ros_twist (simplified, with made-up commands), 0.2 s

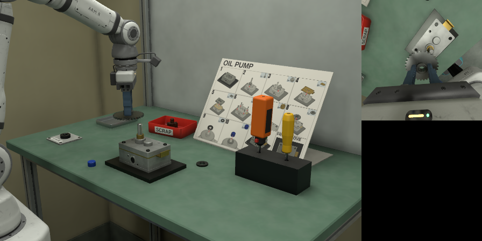R 502 57 163, 0 1 -100, -65 -76 -1, 29. Camera -181 -963 491, 63 72 -29, 75 -66 -2

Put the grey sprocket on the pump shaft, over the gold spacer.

twist: {linear: {x: 0.018, y: -0.144, z: -0.003}, angular: {x: 0.00, y: 0.00, z: 0.00}}
gripper: {position: 0.000}
